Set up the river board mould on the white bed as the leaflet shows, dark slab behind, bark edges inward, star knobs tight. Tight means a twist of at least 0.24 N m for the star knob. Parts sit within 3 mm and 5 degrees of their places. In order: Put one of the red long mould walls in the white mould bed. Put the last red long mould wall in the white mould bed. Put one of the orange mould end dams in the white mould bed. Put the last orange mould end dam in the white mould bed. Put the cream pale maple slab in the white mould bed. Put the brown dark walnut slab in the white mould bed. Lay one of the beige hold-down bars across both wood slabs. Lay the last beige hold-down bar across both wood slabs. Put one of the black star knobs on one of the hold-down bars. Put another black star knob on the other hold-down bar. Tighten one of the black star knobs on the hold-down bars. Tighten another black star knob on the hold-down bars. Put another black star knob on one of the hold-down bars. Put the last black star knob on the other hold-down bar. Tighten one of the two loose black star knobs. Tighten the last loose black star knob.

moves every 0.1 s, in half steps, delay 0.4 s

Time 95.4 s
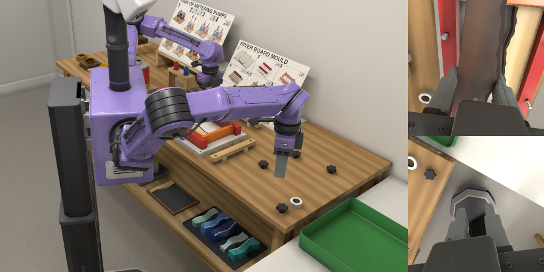C531 R560675504500600500483500402026e489610461 L510706667500600500418501443049e431632688

R500500496 L503500497e505488496
L501498497
hold
hold
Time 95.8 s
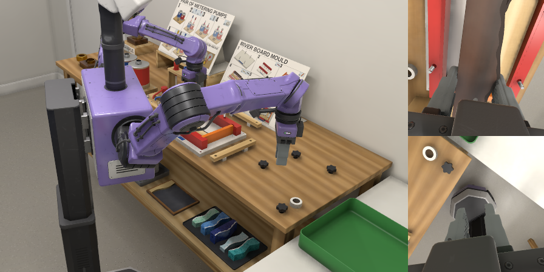C531 R563675517500600500493500400026e497610466 L497706673500600500424501435049e416632687

hold
L519514494
L540530487500502500500
L551544482
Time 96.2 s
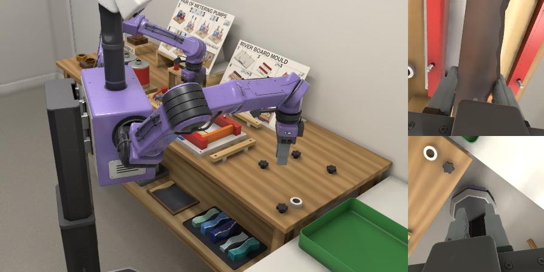C531 R563675517500600500493500400026e496610466 L497706673500600501424501435049e416630686

L551548482
L542548486
L532544488499502498500
L522538490
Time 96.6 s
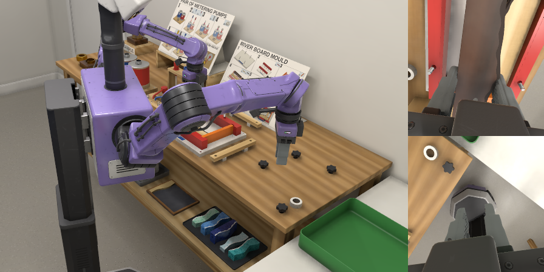C531 R562675517500600500493500400026e496610466 L499707673500600501424500435049e419629686

L515532494
L509528496
L504526498
L502526499
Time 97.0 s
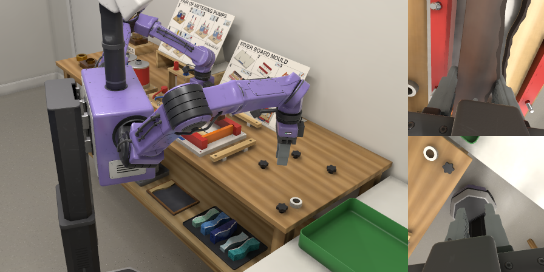C531 R563675517500600500493500400026e496610466 L506715670500600500424500435049e430628685

L500524500e507514506
L500518500
hold
hold
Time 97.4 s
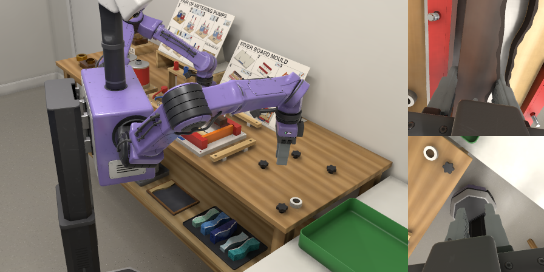C531 R563675517500600500493500400026e496610466 L508720670500600500423500436049e433629685

hold
hold
L499512498
L500528500
